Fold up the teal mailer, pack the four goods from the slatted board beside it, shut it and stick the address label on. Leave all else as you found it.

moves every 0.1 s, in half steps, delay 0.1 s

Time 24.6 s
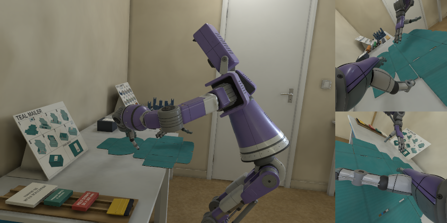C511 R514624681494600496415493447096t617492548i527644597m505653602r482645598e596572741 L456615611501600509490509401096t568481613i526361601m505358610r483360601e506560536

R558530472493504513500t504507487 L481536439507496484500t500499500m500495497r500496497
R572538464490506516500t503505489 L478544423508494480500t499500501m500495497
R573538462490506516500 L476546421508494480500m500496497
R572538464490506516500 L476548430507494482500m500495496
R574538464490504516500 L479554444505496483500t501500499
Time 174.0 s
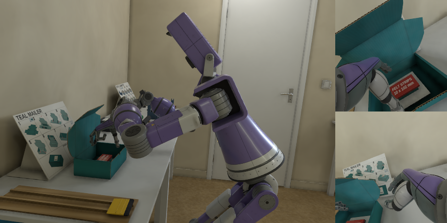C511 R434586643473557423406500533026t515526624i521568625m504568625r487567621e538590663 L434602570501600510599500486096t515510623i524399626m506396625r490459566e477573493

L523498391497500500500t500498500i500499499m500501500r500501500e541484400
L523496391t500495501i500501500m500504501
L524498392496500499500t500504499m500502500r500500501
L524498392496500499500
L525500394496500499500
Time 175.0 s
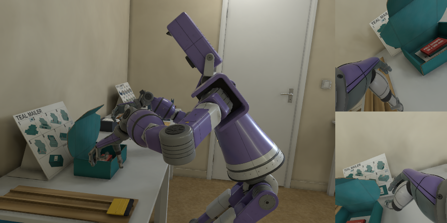C511 R434586642473557423406500533026t515526624i521568625m504568625r487567621e539590663 L448605513500600503599501487093t515507624i524398626m506399625r490460566e510558445

L550528406496500499500
L551530407
L550530412497498500500
L548538419
L544540434
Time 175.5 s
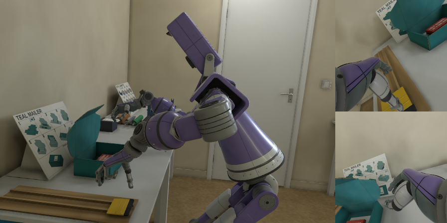C511 R434586642473557423406500533026t515526624i521568625m504568625r487567621e538590663 L461612489500600500599500487093t515507624i524398626m506399625r490460566e532538434

L529528459
hold
hold
L499500501
L499506501t500497500i500502500m500503500
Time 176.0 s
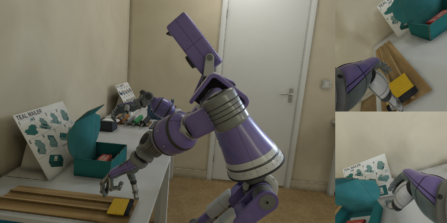C511 R434586642473557423406500533026t515526624i521568625m504568625r487567621e538590663 L466617481500600500599500487093t515507624i524398626m506399625r490460566e538530434

L500528500t500495500i500504500m500505500
L500550500t500495500i500504500m500505500
L500550500t500496500i500504500m500505500
L500538500t500496500i500504500m500505500
L500518500499500501500t500495500i500503500m500505500
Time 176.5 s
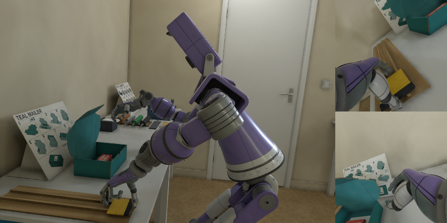C511 R434586642473558423406500533026t515526624i521568625m504568625r487567621e538590663 L466626482500600500599500487081t515501625i524404626m506405625r490460566e535535434

Li500503500m500505500
Lt500496500i500503500m500505500
Lt500496500i500503500m500505500
Lt500501500i500503500m501500500
Lt500501500i500503500m500499500
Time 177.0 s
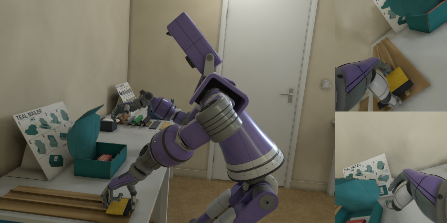C511 R434586642473558423406500533026t515526624i521568625m504568625r487567621e538590663 L466628481500600500599500487070t515496624i524409626m506412625r490460566e534537434

Li500504500m500499500
Li500499500
Lt500495500i500499500m500503500r500500499
Lt500490500i500502500m500505499r500500497
Lt500488500i500505500m500506499
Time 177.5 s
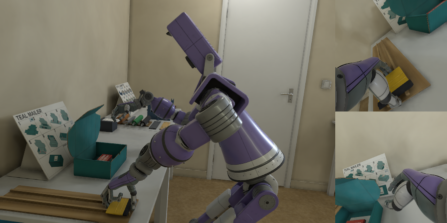C511 R434586642473558423406500533026t515526624i521568625m504568625r487567621e538590663 L466628482500600500599500487070t515496624i524410626m506412625r490460566e534537434

Li500506500r500500497
L500492500t501488500i499508500m500506500r500500497
L500480500m500506500
L500458500t501488500i499508500r500500497
L500442500m500502500
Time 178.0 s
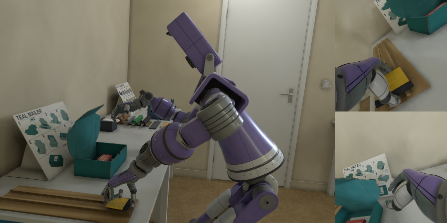C511 R434586642473557423406500533026t515526624i521568625m504568625r487567621e538590663 L466625482500600500599500487064t515494624i524411625m506417625r490460561e535536434

L500458500r500499497
L500482500
hold
Lr500499498
L497498506
L476488533
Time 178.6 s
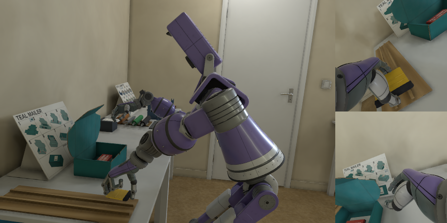C511 R434586642473557423406500533026t515526624i521568625m504568625r487567621e538590663 L466617482500600500599500487064t515494624i524411625m506417625r490458557e538531434

L454476564
L443472579
L442470583
L443470581
L443468584e413572541
